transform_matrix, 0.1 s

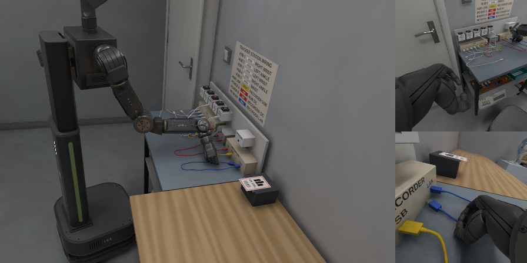R 492 -502 -2, 39 -23 -89, -52 -85 0, 0, tips 15 31 90, 16 43 92, 6 38 53, -9 35 47, -18 35 43. L 271 318 181, -14 -51 -85, -96 26 0, 11, tips 14 -23 90, 14 -56 91, 5 -36 62, -9 -34 56, -18 -33 50. Base. Camera -306 -1390 843, 51 70 -49, 83 -54 10
right matrix: 0.760 -0.521 0.389 0.492 -0.465 -0.854 -0.234 -0.502 0.454 -0.003 -0.891 -0.002; gripper: 0.000; thumb: 0.015 0.031 0.090; index: 0.016 0.043 0.092; middle: 0.006 0.038 0.053; ring: -0.009 0.035 0.047; little: -0.018 0.035 0.043
left matrix: -0.223 -0.965 -0.140 0.271 -0.818 0.263 -0.511 0.318 0.529 0.001 -0.848 0.181; gripper: 0.011; thumb: 0.014 -0.023 0.090; index: 0.014 -0.056 0.091; middle: 0.005 -0.036 0.062; ring: -0.009 -0.034 0.056; little: -0.018 -0.033 0.050
base: 0.000 0.000 0.000

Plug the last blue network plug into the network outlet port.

right matrix: 0.818 -0.397 0.417 0.469 -0.354 -0.918 -0.178 -0.486 0.453 -0.002 -0.891 -0.003; thumb: 0.016 0.039 0.087; index: 0.018 0.035 0.087; ring: -0.009 0.036 0.047
left matrix: -0.223 -0.965 -0.139 0.271 -0.818 0.263 -0.512 0.317 0.530 0.000 -0.848 0.181; gripper: 0.010
